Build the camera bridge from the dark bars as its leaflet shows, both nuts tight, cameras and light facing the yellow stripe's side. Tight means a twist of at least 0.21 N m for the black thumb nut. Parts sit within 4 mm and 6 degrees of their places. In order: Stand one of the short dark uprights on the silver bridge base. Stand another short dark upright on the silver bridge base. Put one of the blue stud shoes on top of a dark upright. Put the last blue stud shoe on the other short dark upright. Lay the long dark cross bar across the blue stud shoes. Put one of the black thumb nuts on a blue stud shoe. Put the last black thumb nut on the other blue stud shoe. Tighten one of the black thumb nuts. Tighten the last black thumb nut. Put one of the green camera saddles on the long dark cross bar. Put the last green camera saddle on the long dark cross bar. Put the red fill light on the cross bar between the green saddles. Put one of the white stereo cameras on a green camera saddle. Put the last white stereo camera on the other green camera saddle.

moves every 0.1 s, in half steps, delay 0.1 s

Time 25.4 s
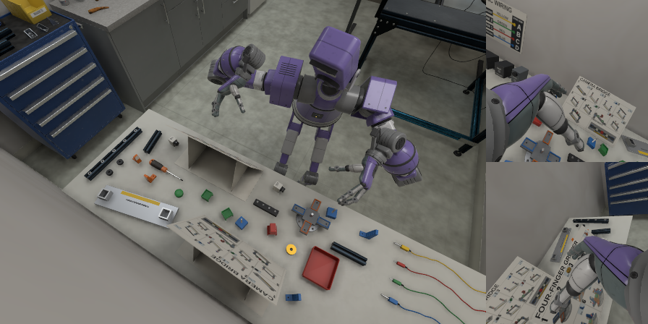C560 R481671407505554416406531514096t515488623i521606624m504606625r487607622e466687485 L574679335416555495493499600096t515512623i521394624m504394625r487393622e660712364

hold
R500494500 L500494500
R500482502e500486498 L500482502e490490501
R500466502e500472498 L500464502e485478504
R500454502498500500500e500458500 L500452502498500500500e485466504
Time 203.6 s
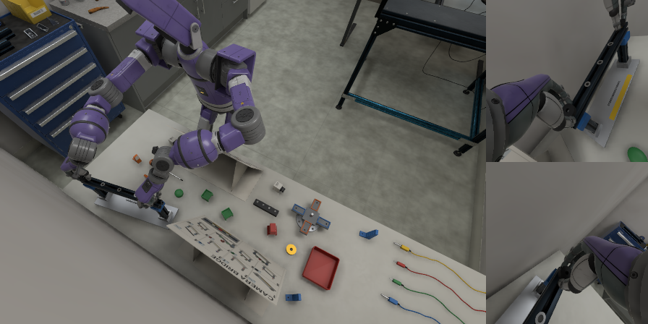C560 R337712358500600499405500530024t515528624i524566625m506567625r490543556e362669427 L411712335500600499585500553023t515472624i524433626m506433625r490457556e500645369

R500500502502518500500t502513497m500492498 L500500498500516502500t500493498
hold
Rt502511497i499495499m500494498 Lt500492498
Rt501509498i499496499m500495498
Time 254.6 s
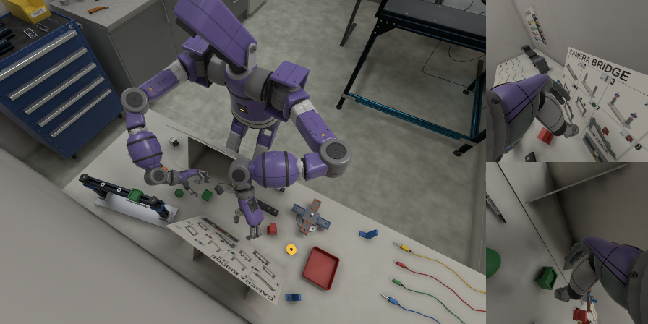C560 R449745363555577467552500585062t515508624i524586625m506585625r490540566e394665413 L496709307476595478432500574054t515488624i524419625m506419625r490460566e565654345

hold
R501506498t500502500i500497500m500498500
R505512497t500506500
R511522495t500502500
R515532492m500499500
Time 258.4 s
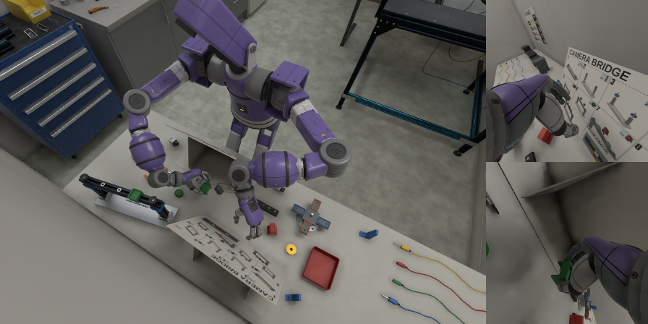C560 R453738364560577476537500593035t515523624i524573625m506573625r490543555e397660409 L496709307476595478432500574054t515488624i524419625m506419625r490460566e565654345

R489424530500446500500
R486426533500442500500t502524493e522450482
R484432533502440501500
R480440528502438501500
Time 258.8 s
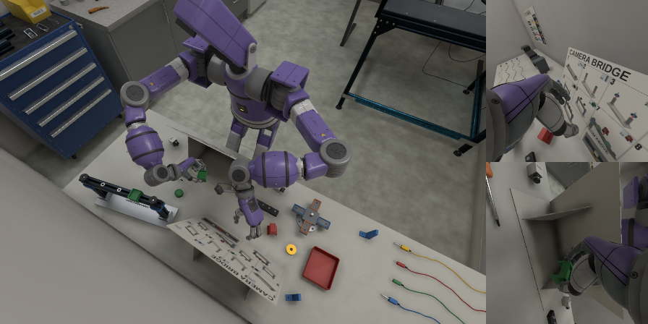C560 R450724371564577498502501600035t515523624i524573625m506573625r490543555e400650406 L496709307476595478432500574054t515488624i524419625m506419625r490460566e564654345

R477454522500438500500t502523494i499488498m500489497
R471468516500438500500
R466480511502438501500
R463486508500436502500t502522494m500490497e529486482
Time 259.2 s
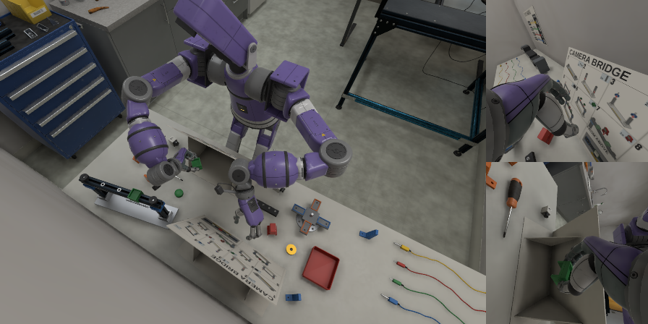C560 R444715377558577527457500590035t515523624i524573626m506573625r490543555e406646403 L496709307476595478432500574054t515488624i524419625m506419625r490460566e564654345

R460488506500436500500t502521494i498489497e525482485
R460492506500440500500t502520495
R458492505500440502500m500491497
R452492500500438502500t502522494m499490497
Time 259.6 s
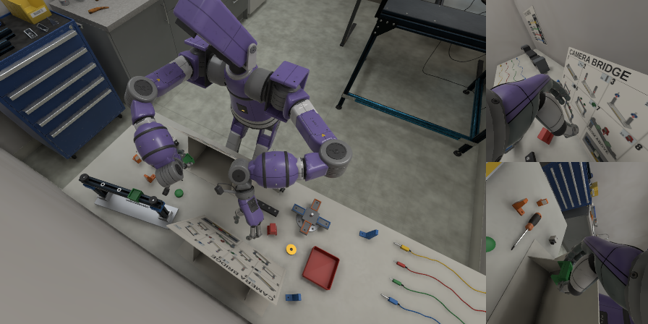C560 R433712379536577552418500557036t515522624i523573625m507573625r490543555e409643401 L496709307476595478432500574054t515488624i524419625m506419625r490460566e565654345

R449492495500440500500t502524493i499488497m499489496
R441492488498438500500t502525493e498474509
R434492484498438500500t502526492i499487497m500488496e495472512
R431492481498438500500t503527492i499486497
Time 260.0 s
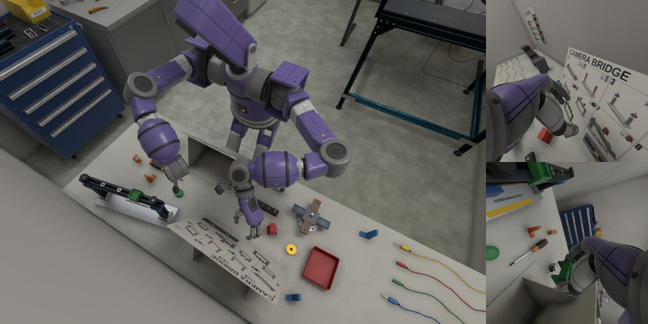C560 R419710377509577563401501514035t515522624i523573625m506573625r490543555e409638402 L496709307476595478432500574054t515488624i524419625m506419625r490460566e565654345

R431492481500440502500
R429492479499440502500
R426492478498440500500
R421492473498438499500
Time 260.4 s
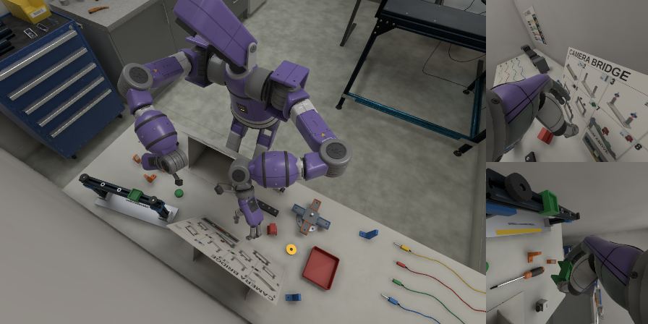C560 R404708373484577561403500474035t515522624i523572625m506573625r490543555e403633408 L496709307476595478432499574054t515488624i524419625m506419625r490460566e565654345

R415492468498440499500t502525492i499487497m500489497
R408492462500438500500e450494554
R403494459500438500500e433522567
R400496457498440499500e424544575
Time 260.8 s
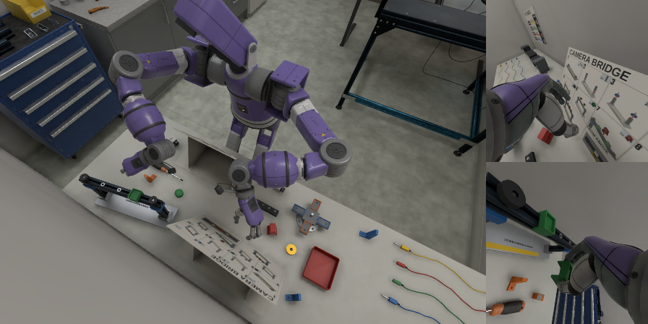C560 R385706365458577548425501434035t515523624i524573625m507573625r490543555e392632420 L496709307476595478432499574054t515488624i524419625m506419625r490460566e565654345

R398498458498442499500t502524494i498488498m499489497e438534574
R407504460498448500500e458524560 Le500504500
R418506463496454501500e465532550
R442510474498468499500t502522494i499488497e475530538
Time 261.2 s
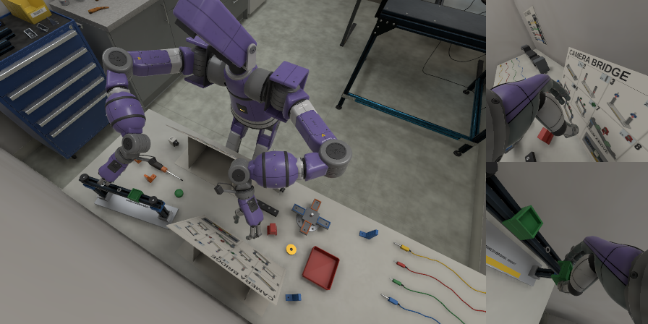C560 R362706354442577525461500408035t515523624i523573626m506573625r490543555e382639433 L496709307476595478432500574054t515488624i524419625m506419625r490460566e565655345

R463512485498482499500t502521494i499489497m500490497
R483506492498490499500t502519495
Ri499489498
Rt502522494
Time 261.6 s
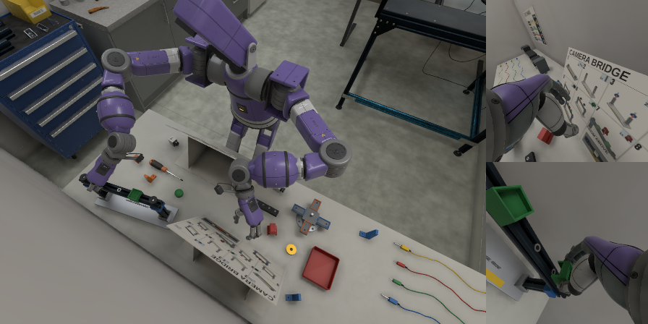C560 R357708352440578519469500405035t515523624i523573625m507573625r490543555e381642435 L496709307476595478432500574054t515488624i524419625m506419625r490460566e565655345

Rt502523494i499488498m499489497
R500502500
R500502500500500502500
R500504500
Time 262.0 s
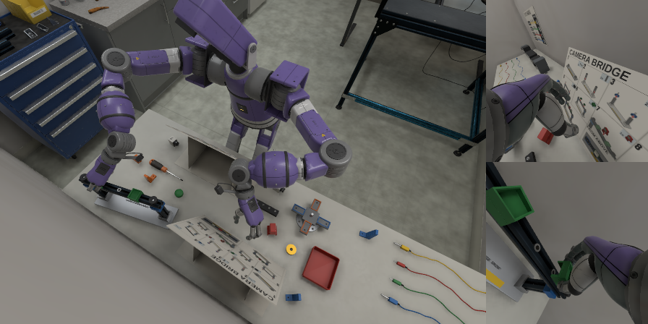C560 R357708352440578519469500405035t515523624i524573626m506573625r490543555e381642435 L496709307476595478432500574054t515488624i524419625m506419625r490460566e565655345

R502508500500500502500
R501510498499500504500t501521494m500490497
R501512498
R502514500500500502500
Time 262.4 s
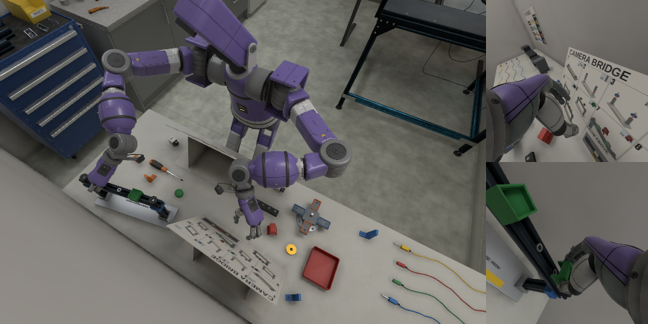C560 R357710352438577519469499405035t515523624i524573626m506573625r490543555e381643434 L496709307476595478432500574054t515488624i524419625m506419625r490460566e565655345

R500512500
R500512500
R500512500
R500514500
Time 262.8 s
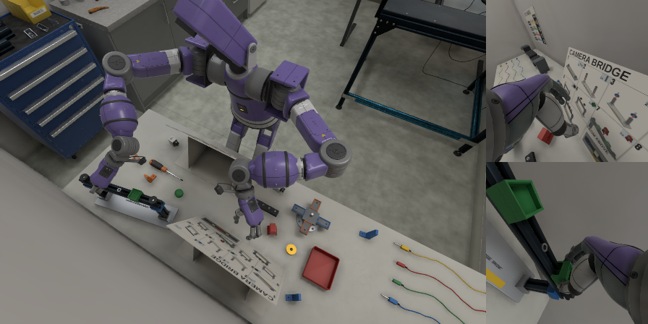C560 R357712352438576519469499405035t515523624i524573626m507573625r490543555e381644433 L496709307476595478432500574054t515488624i524419625m506419625r490460566e565655345

R500512500
R500510500
R500508500
R500506500
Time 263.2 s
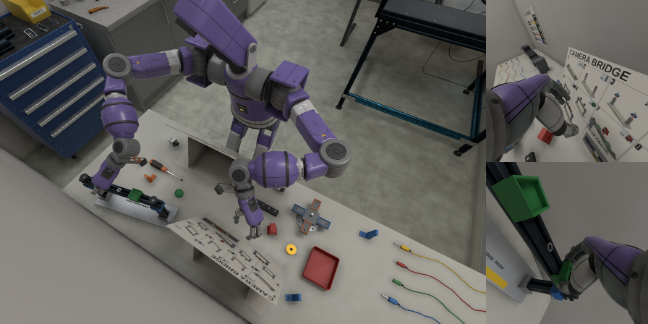C560 R357715352438576519469499405035t515522624i524573626m507573625r490543555e381646433 L496709307476595478432500574054t515488624i524419625m506419625r490460566e565655345

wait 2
R500502500 L500500498
R500500500t502517496i499492498m500493498
Rt501506499i500497499m500497499
Rt500499500i500501500m500501500
Rt500499500i500501500m500501500
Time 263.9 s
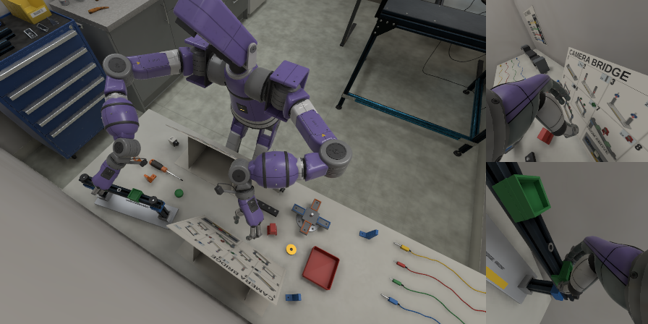C560 R357715352438576519469499405039t514521624i524574625m506574625r490543555e381646433 L496709306476595478432500574054t515488624i524419625m506419625r490460566e565655345

Rt500499500i500502500m500502500
Rt500498500i500502500m500502500
Rt500494500i500505500m500505500r500499502
Rt501494500m500505500r500499505
Rm500503500r500497506
Rr500498507
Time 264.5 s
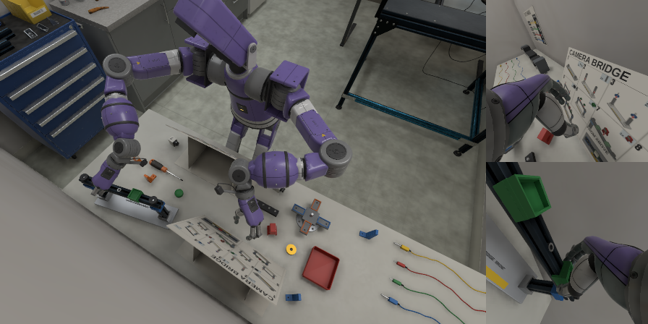C560 R357715352438576519469499405050t515514624i524579625m507580625r490541560e381646433 L496709306476595478432500574054t515488624i524419625m506419625r490460566e565655345

Rr500499505
Rr500500504
hold
hold
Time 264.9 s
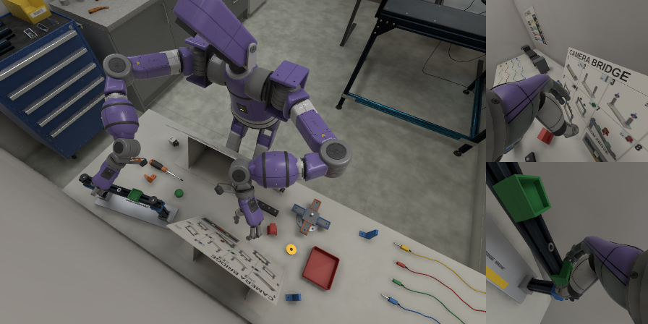C560 R357715352438576519469499405051t515514624i524579625m507580625r490540566e381646433 L496709306476595478432500574054t515488624i524419625m506419625r490460566e565655345

R504494499t500497500i500503500m500503500
R508484498
R514472497500502500500
R518464499498504499500t500501500i500499500m500499500
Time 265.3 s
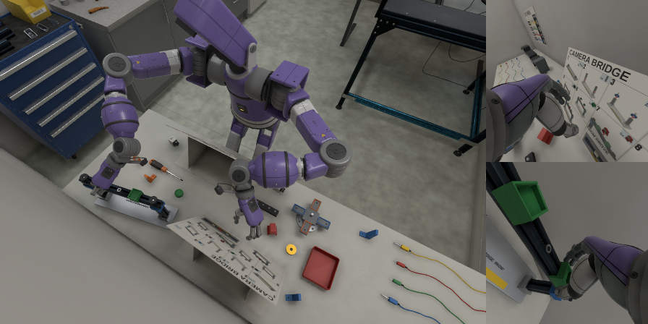C560 R359712351438576519469499405056t515511624i524582625m507583625r490540566e381644433 L496709306476595478432500574054t515488624i524419625m506419625r490460566e565655345

R524462512492510492500t500501500i500499500
R526466528484518486500
R528478546474526480500
R529492559467534477500
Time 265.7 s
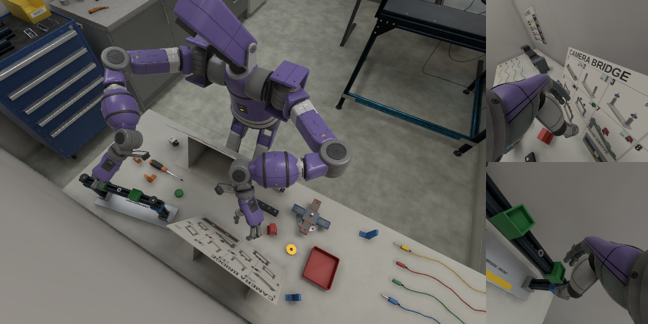C560 R365705357448584517457491410054t515512624i524581625m507581625r490540566e379641439 L496709306476595478432499574054t515488624i524419625m506419625r490460566e565655345

R531502566461538475500
R530510567459538477500
R529516565462536481500
R527516555465530486500
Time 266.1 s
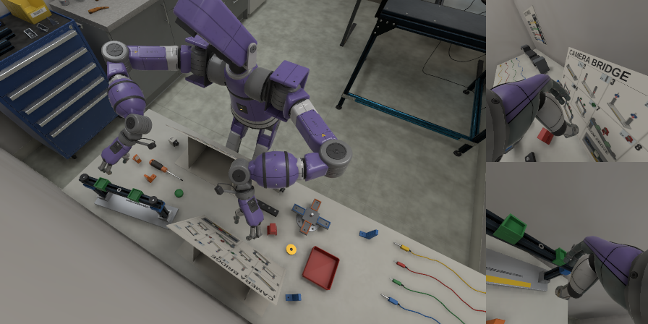C560 R373707372467594500430475433054t515512624i524581625m507581625r490540566e375646454 L496709306476595478432499574054t515488624i524419625m506419625r490460566e565655345

R518514539475522492500
R510510524486514495500
R505506511495506497500
hold
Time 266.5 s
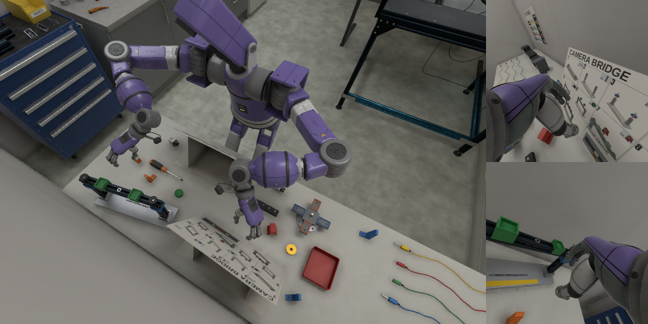C560 R375709376469595493423471442054t515512624i524581625m507581625r490540566e374649458 L496709306476595478432500574054t515488624i524419625m506419625r490460566e565655345

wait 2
B499501501
B498505505
B495511510
B492518514
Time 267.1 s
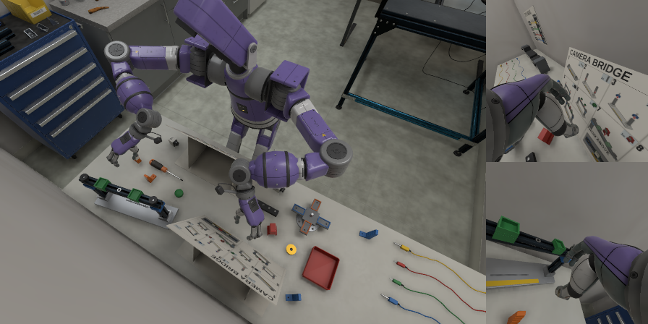C560 R378709374470595493424472441054t515512624i524581625m507581625r490540566e376649456 L500709306476595478431500573054t515488624i524419625m506419625r490460566e568655346

B489523518
B487527523
B486530526
B485532528
